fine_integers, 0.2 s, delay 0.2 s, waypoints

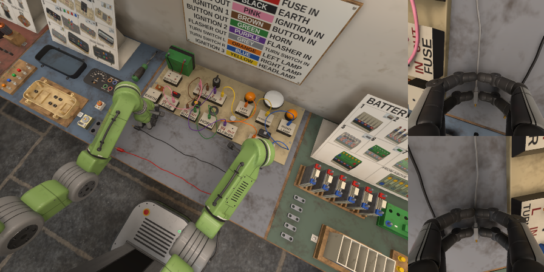R 578 -277 4, 10 -1 -99, 98 -14 10, 0, tips 19 -8 132, 18 5 131, -18 11 130, -18 -12 130. L 579 166 4, 17 3 -98, -97 -17 -17, 0, tips 18 8 132, 18 -6 132, -18 -11 130, -18 12 130. Base. Camera 361 -210 790, 29 16 -94, 46 -89 -1
57780,-27708,365,23119,20095,1063,0,1882,-835,13151,1842,544,13140,-1842,1126,13001,-1842,-1206,13002,57920,16580,380,-23040,19260,-1691,0,1825,798,13170,1842,-550,13193,-1842,-1129,13042,-1842,1178,13007,0,0,0

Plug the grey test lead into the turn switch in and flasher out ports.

56015,-27797,5042,23759,19911,2522,0,1882,-235,12751,1842,-356,12640,-1842,615,12741,-1842,-695,12729,56136,14193,5163,-23565,19254,-3048,0,1824,277,12839,1842,451,12593,-1842,-430,12646,-1842,474,12712,21,-36,0
